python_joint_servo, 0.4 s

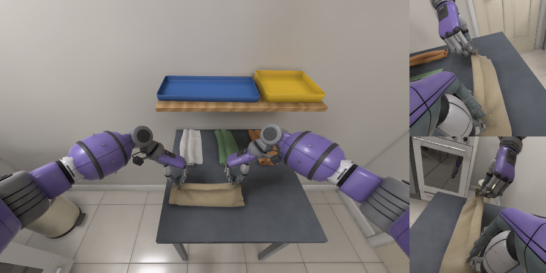R joints 64 37 -61 79 94 -71 -45, 431 -114 98, -32 0 -95, 20 98 -7, 0, tips 15 44 122, 21 56 125, 5 54 124, -13 51 122. L joints 67 37 -68 78 97 -67 -45, 431 105 89, -33 0 -95, -21 97 8, 0, tips 16 -44 122, 20 -57 125, 4 -53 124, -13 -51 122. Torso joints 496. Base. Head 0 45. Camera 131 0 632, 71 0 -70, 0 -100 0
right.servo_j([1.109, 0.654, -1.070, 1.381, 1.633, -1.239, -0.785])
right.gripper.move(0.000)
right.move_thumb(0.015, 0.044, 0.122)
right.move_index(0.021, 0.056, 0.125)
right.move_middle(0.005, 0.054, 0.124)
right.move_ring(-0.013, 0.051, 0.122)
left.servo_j([1.165, 0.647, -1.190, 1.354, 1.688, -1.166, -0.777])
left.gripper.move(0.000)
left.move_thumb(0.016, -0.044, 0.122)
left.move_index(0.020, -0.057, 0.125)
left.move_middle(0.004, -0.053, 0.124)
left.move_ring(-0.013, -0.051, 0.122)
torso.move(0.496)
base.move(0.000, 0.000, 0.000)
head.move(-0.001, 0.780)

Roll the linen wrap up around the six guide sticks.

right.servo_j([1.137, 0.552, -1.077, 1.168, 1.638, -1.266, -0.856])
right.gripper.move(0.001)
right.move_thumb(0.016, 0.052, 0.119)
right.move_index(0.020, 0.048, 0.122)
right.move_middle(0.005, 0.052, 0.124)
right.move_ring(-0.013, 0.052, 0.122)
left.servo_j([1.181, 0.538, -1.188, 1.125, 1.708, -1.206, -0.858])
left.move_thumb(0.017, -0.054, 0.118)
left.move_index(0.020, -0.048, 0.122)
left.move_middle(0.004, -0.052, 0.123)
left.move_ring(-0.013, -0.052, 0.122)
